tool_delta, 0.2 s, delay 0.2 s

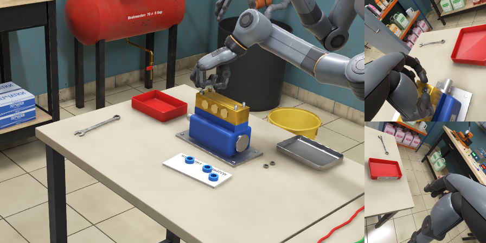R 207 525 1916, 0 100 0, -100 0 3, 96, tips 17 -13 122, 29 106 123, 6 107 125, -18 107 121. L 111 643 1578, 1 100 0, 100 -1 10, 9, tips 17 -28 107, 26 -64 109, 6 -44 74, -13 -40 66. Base. Camera 787, 2 43 90, 100 -5 0

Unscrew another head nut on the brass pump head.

R501500500500500500500 L501498500500501593499t501499500i500501500m500500501r500500501 B500500500
